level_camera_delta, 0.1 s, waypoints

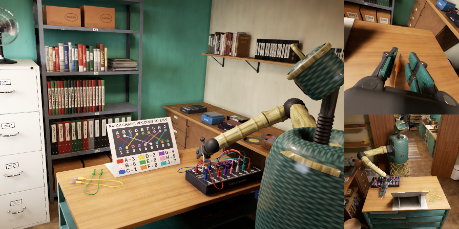R 222 708 1680, -16 58 80, 98 -1 20, 31. Camera 1575, 1 26 97, 100 -5 0

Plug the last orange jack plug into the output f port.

R499508502500499500500
